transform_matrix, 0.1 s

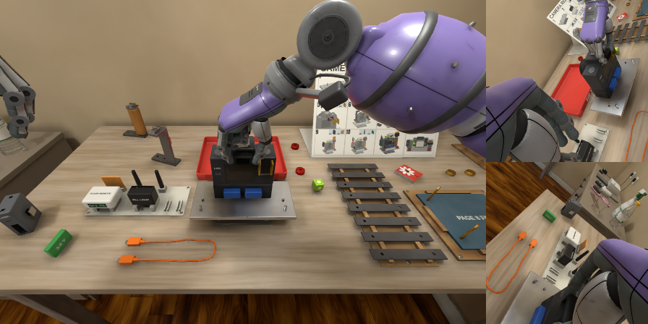R 485 0 200, 9 -1 -100, 6 100 -1, 19, tips 15 23 124, 15 70 125, 6 45 63, -10 43 56. L 387 276 319, 0 0 -100, -77 64 0, 14, tips 15 -32 124, 23 -61 126, 7 -62 125, -10 -40 66. Base. Head 0 40. Camera 189 0 438, 77 0 -64, 0 -100 0
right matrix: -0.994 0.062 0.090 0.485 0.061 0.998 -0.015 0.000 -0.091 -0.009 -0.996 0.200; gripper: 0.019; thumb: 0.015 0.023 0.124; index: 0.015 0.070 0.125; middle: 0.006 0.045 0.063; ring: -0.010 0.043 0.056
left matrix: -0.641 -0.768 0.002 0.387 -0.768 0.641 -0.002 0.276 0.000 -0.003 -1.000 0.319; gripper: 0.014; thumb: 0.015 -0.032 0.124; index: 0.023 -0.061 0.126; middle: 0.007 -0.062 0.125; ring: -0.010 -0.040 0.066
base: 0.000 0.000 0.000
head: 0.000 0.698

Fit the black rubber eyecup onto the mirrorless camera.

right matrix: -1.000 0.011 0.006 0.488 0.010 1.000 -0.005 0.001 -0.006 -0.005 -1.000 0.200; gripper: 0.005; thumb: 0.017 0.042 0.119; index: 0.018 0.051 0.120
left matrix: -0.641 -0.768 0.002 0.388 -0.768 0.641 -0.002 0.276 0.001 -0.003 -1.000 0.319; thumb: 0.014 -0.032 0.124
